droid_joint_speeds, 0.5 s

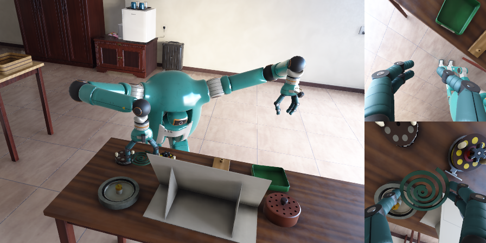R joints 133 85 -92 113 109 -87 -36, 467 -248 934, -1 0 -100, -2 100 0, 95, tips 0 -59 146, 12 54 147, -12 53 146. L joints 152 102 -95 90 -71 114 -69, 443 451 1080, 0 0 -100, 0 -100 0, 45, tips 0 32 145, 12 -30 147, -12 -30 147. Torso joints 362. Base. Camera 1423 -394 1633, -83 28 -47, 29 96 6

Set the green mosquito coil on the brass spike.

[-0.21, 0.03, 0.02, -0.70, -0.10, -0.07, -0.74, 0.36, 0.000, 0.000, 0.000, 0.000, 0.000, 0.000, 0.000, 0.000, 0.000, 0.00, 0.00, 0.00, 0.00, 0.00, 0.00, 0.00, 0.64, 0.000, 0.000, 0.000, 0.000, 0.000, 0.000, 0.000, 0.000, 0.000, 0.000, 0.000, 0.000, 0.000]
